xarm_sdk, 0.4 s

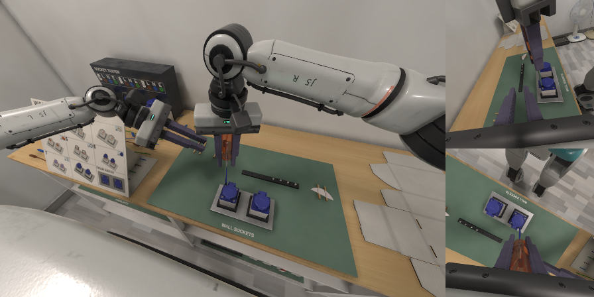R 387 93 221, 0 0 -100, -35 94 0, 25. L 431 187 215, 26 -79 -55, -96 -19 -19, 20. Base. Camera 145 25 544, 64 21 -74, 31 -95 0
right.set_servo_cartesian([387.4, 92.8, 220.5, -179.8, -0.1, -159.6])
right.set_gripper_position(164)
left.set_servo_cartesian([430.8, 187.5, 215.3, -161.2, -54.4, -94.6])
left.set_gripper_position(132)
base.move(0.0, 0.0, 0.0)

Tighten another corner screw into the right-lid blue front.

right.set_servo_cartesian([387.4, 93.5, 213.5, -180.0, -0.1, -131.0])
right.set_gripper_position(0)
left.set_servo_cartesian([430.8, 187.4, 215.3, -161.2, -54.4, -94.6])
